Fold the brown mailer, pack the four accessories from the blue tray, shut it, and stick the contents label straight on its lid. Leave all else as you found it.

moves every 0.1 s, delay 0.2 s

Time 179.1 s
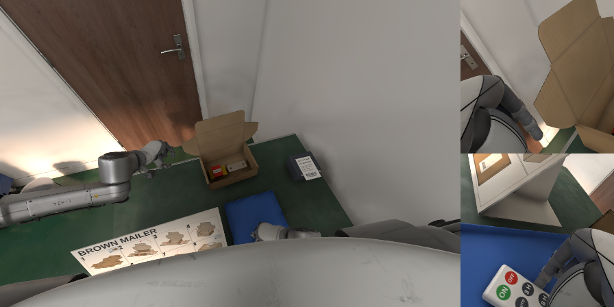C558 R534705273500600500410500544024t514522634i516577635m507548573r489545564e629617233 L442658340522597513477517404014t515471635i517428636m507453580r489456571e358586260 E491557

R501489499500501499500t501518496m500501497e505496505
R500475499500502500500t501518496r500501498
R499461500500505500500t502519496
R498453503500509500500t502519496
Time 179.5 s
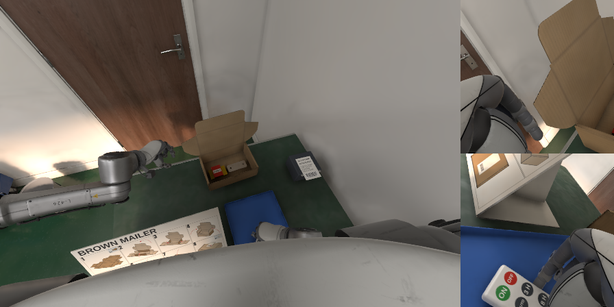C558 R534702273501600500410500544025t514522634i517577635m507548568r489546561e630616234 L442658340522597513477517404014t515471635i517428636m507453580r489456571e358586260 E491557

R493457517500512500500t502519496
R487468532500513500500t502519496
R481481543500513500500t502519496
R479491549500512499500t502519496
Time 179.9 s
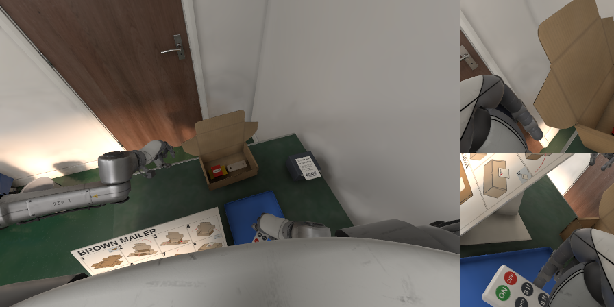C558 R532684278500600500418500557025t514522634i517577635m507549568r489546560e632613233 L442658340522597513477518404014t515471635i517428636m507453580r489456571e357586260 E491557

R478495550500512499500t502519496e471528532
R479496549501511500500t502519496e470524533
R479496549501511500500t502519496e468522532
R480497549501511500500t502519496e466520532
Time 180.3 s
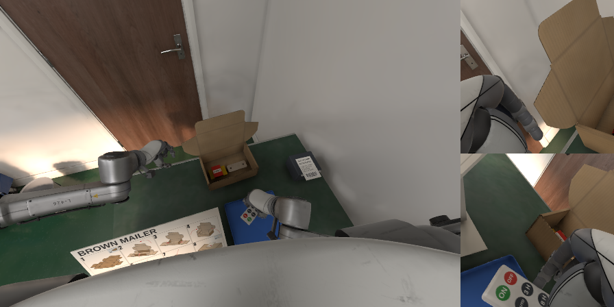C558 R523680299500600499430501571025t514522634i517577635m507549568r489546560e622624243 L442658339522597512477517404014t515471635i517428636m507453580r489456571e358586259 E491557

R483497551501512500500t502519496e467517532
R486498552501512500500t502519496e469513531
R489499553501511500500
R493500553501511500500
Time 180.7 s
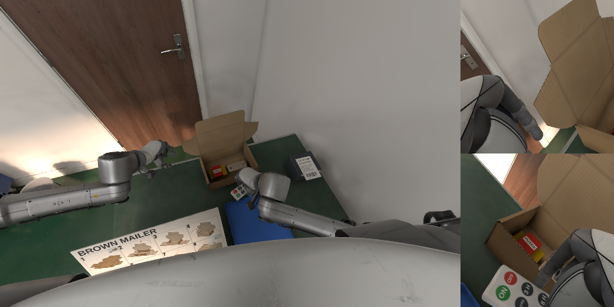C558 R515679321500600499443501582025t514522634i517577635m507549568r489546560e608632257 L442658339522597513477517404014t515471635i517428636m507453580r489456571e358586259 E491557

R495501553501511500500
R496503552501511500500
R497511547501510500500e475501525
R498519537501508500500e478501519
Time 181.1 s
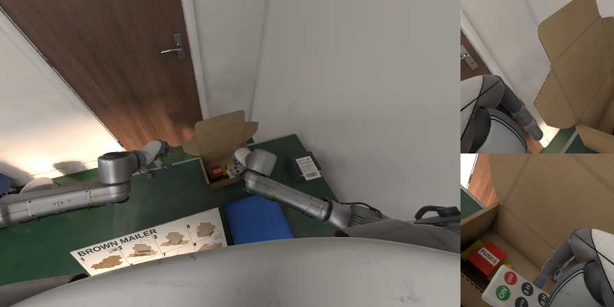C558 R511680345500600499457501590025t514522634i517577635m507549568r489546560e596636270 L442658339522597513477517404014t515471635i517428636m507453580r489456571e358586259 E491557

R500514521501505500500e486501509
Re495500502
hold
hold
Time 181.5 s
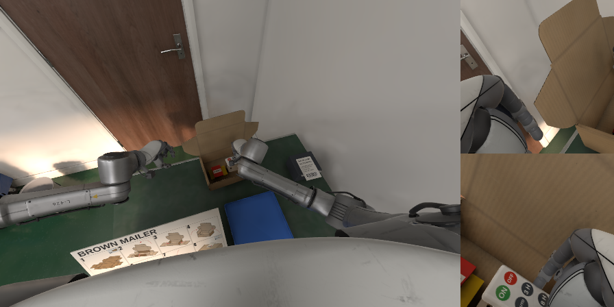C558 R511686358500600498467501594025t514522634i517577635m507549568r489546560e587636278 L442658339522597512477517404014t515471635i517428636m507453580r489456571e358586259 E491557

R501500499501500500500
hold
R501509500
R501524501
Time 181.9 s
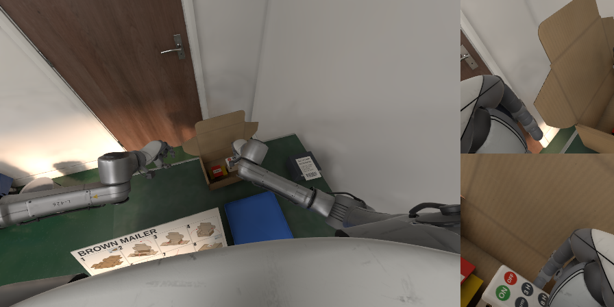C558 R510686358500600500466500594025t514522634i517577635m507549568r489546560e587636278 L442658339522597513477518404014t515471635i517428636m507453580r489456571e358586259 E491557

R500532502
R500530501
R501523500
R501516500
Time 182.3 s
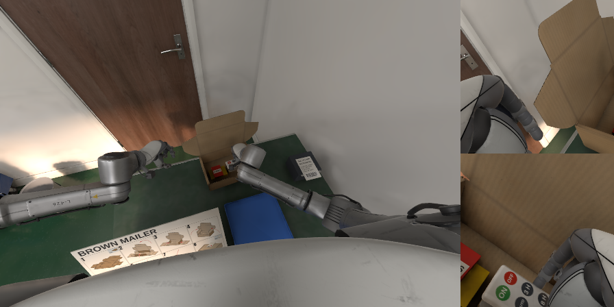C558 R510697359500600499466501594025t514522634i517577635m507549568r489546560e585637277 L442658339522597513477517404014t515471635i517428636m507453580r489456571e358586259 E491557

R501508499t502510498i501491498
R501503499t500501500i500499500
Rt500499500i500501500
R501500499500499500500
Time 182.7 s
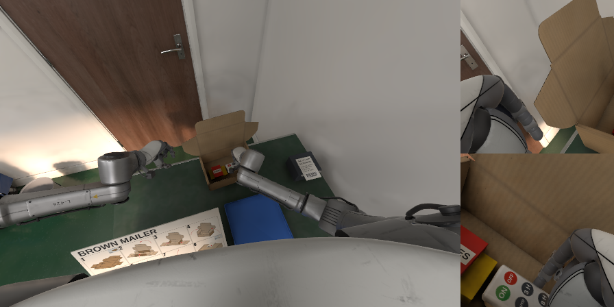C558 R510703359500600500466500594025t514521634i517578635m507549568r489546560e582639275 L442658339522597513477518404014t515471635i517428636m507453580r489456571e358586259 E491557

Rt500499500i500501500
Rt500499500
Rt499495500i500505500m500500501r500500501
Rt499493500i500509500m500499506r500498505
Rm500498508r500497507
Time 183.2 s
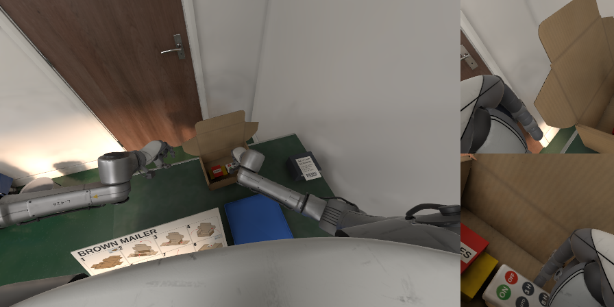C558 R510703359500600500466500594029t513519634i517580636m507549568r489546560e583638275 L442658339522597512477517404014t515471635i517428636m507453580r489456571e358586259 E491557

Rm500499508r500497507
Rm500500506r500499506
hold
hold
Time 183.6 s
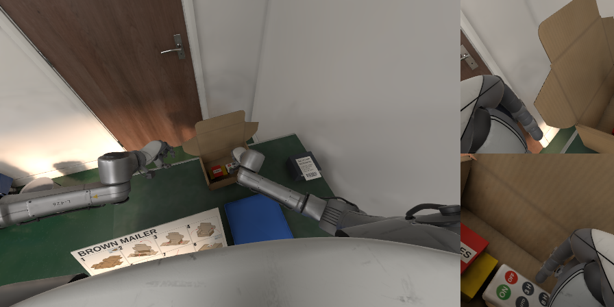C558 R510703359500600500466500594038t512513634i517588636m507547576r489543567e583638275 L442658339522597513477518404014t515471635i517428636m507453580r489456571e358586259 E491557

Rm500500501r500500501
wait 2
Le500495506
Le499484515
Le499476521
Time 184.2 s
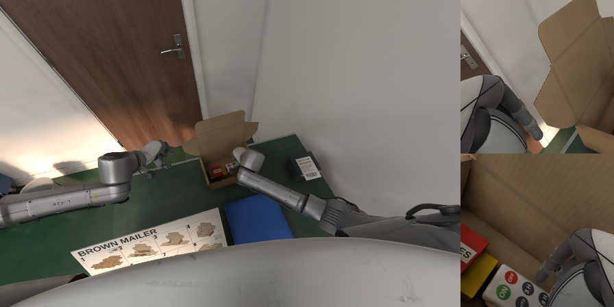C558 R510703359500600500466500594039t512512634i517589636m507547580r489543571e583638275 L442658339522597513477517404014t515471635i517428636m507453580r489456571e358586259 E491557

Le501474523
L502499499499500500500e502475523
Le504474525
Le505476523
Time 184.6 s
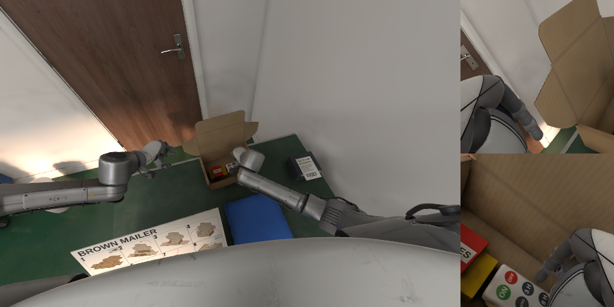C558 R510703359500600500466500594039t512512634i517589636m507547580r489543571e583638275 L442658339522597513477518404014t515471635i517428636m507453580r489456571e357578266 E491557

hold
hold
hold
R501477500e507496507 L501496505498494496500e502500503
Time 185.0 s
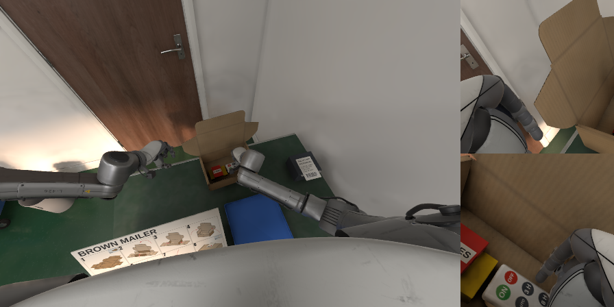C558 R510703359500600500466500594039t512512634i517589636m507547580r489543571e582638275 L442658339522597512478517404014t515471635i517428636m507453580r489456571e359569273 E491557

R501454500e513493511 L501495512497488491500t500499500i499501500e502503503
R502445499e515492512 L502495515497486489500
R504446497501500501500e515491510 L501497515496486489500i500501500
R507447495502499503500 L500498515496486489500
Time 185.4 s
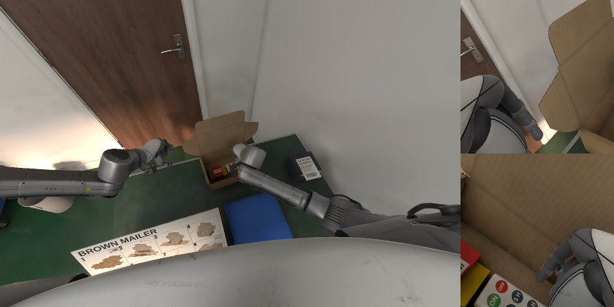C558 R511694359500600500466500594039t512512634i517589636m507547580r489543571e586637277 L443657342527596512487516402014t515470635i516428636m507453580r489456571e359569274 E491557

R510447494503498504500 L501498515497486489500
R513447493503497505500 L501498515497486489500
R514448492504497505500 L501498515497486489500
R512447495504497506500 L500499515497485489500
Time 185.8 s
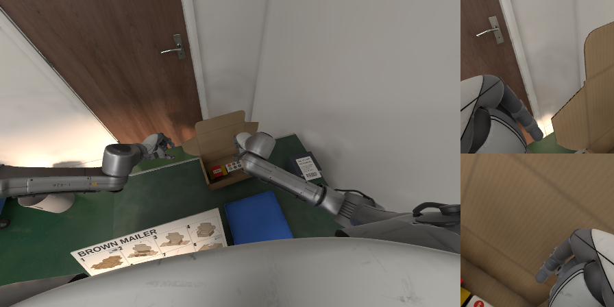C558 R513671358496600504465495593039t512512634i517589636m507547580r489543571e594633278 L443656349540591513510510401012t515470635i517429636m507453580r489456571e360574274 E491557

R508447498504497506500e518486511 L499499513497486490500
R501447503504497506500 L500499508498492494500
R495448509504497506500 L501499502500497498500
R491450514504497506500
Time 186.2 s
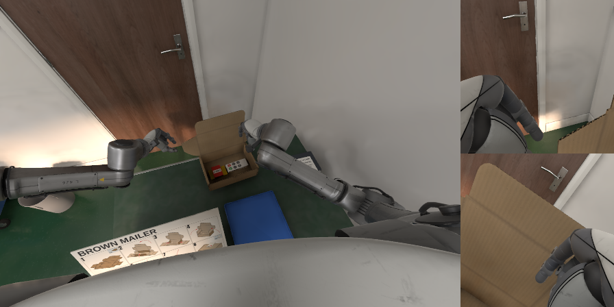C558 R517648356487599510462486591039t512512634i517589636m507547580r489543571e602629280 L443656356552584518532501405012t515470635i517429636m507453580r489456571e361579274 E491557

R487455517505497506500i500499500 L500499499
R481467525505497506500t501503500i500495500
R475482533505497506500t501507500i499492500
R475502533505497506500t502510500i500490500
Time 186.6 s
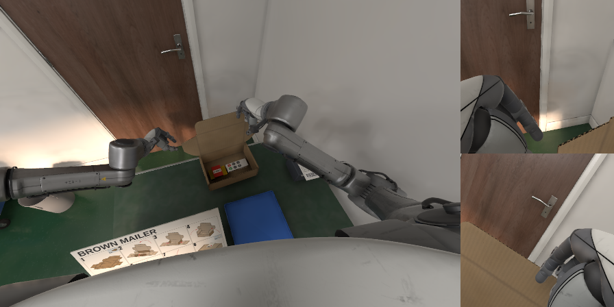C558 R513627362478596516459476588039t512512634i517589636m507547580r489543571e602623290 L443656356553583519534500406012t515470635i517429636m507453580r489456571e362580273 E491557

R479516527504498505500t501508500i500489500
R489514514t501508500i500494500
R497505503t501507500i500495499 L501499498
R501501499501500501500t500502500i501493499
